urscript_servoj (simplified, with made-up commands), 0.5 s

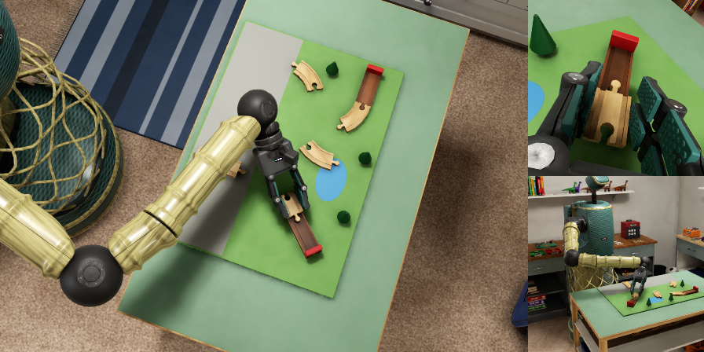R joints 76 28 91 93 26 110 111, 881 -166 59, 50 -66 -56, -80 -60 0, 39. Torso joints 600. Camera 840 -532 1409, -2 29 -96, 98 21 4
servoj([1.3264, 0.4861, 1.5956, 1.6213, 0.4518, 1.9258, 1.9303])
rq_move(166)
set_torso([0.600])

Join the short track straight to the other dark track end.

servoj([1.3206, 0.4830, 1.5894, 1.6135, 0.4516, 1.9222, 1.9293])
rq_move(188)
